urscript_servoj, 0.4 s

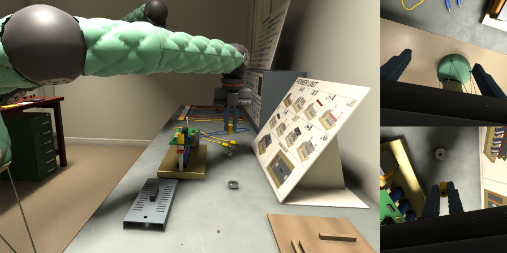R joints 103 12 -100 65 -76 88 -34, 939 64 915, 0 0 -100, 100 -5 0, 15. L joints 132 56 -111 110 116 -96 51, 671 310 1091, 0 1 -100, 0 -100 -1, 110. Torso joints 473. Camera 841 -711 1107, -4 97 -24, 100 4 1
servoj([1.7944, 0.2014, -1.7457, 1.1409, -1.3212, 1.5358, -0.6013]) # right
rq_move(221) # right
servoj([2.3116, 0.9740, -1.9397, 1.9247, 2.0194, -1.6824, 0.8973]) # left
rq_move(1) # left
set_torso([0.473])

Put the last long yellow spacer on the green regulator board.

servoj([1.8768, 0.2408, -1.7156, 1.2586, -1.2702, 1.5882, -0.5186]) # right
rq_move(255) # right
servoj([2.3106, 0.9739, -1.9403, 1.9257, 2.0184, -1.6810, 0.8977]) # left
set_torso([0.474])
